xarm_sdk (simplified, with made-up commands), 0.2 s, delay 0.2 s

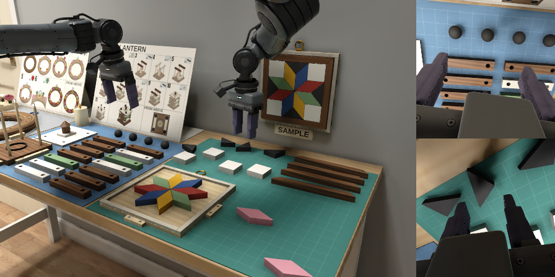R 454 -169 864, -1 0 -100, -32 -95 0, 46. L 326 186 940, 16 -1 -99, -11 -99 0, 94. Base. Camera -453 -603 1219, 80 49 -35, 52 -85 -1
right.set_servo_cartesian([454.5, -168.7, 864.1, 179.7, 0.2, -18.7])
right.set_gripper_position(416)
left.set_servo_cartesian([326.0, 186.2, 940.1, -179.8, -9.2, -6.4])
left.set_gripper_position(850)
base.move(0.0, 0.0, 0.0)

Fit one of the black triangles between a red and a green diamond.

right.set_servo_cartesian([456.4, -169.4, 862.1, 180.0, -0.1, -18.2])
left.set_servo_cartesian([325.7, 186.1, 940.0, -179.8, -9.2, -6.4])
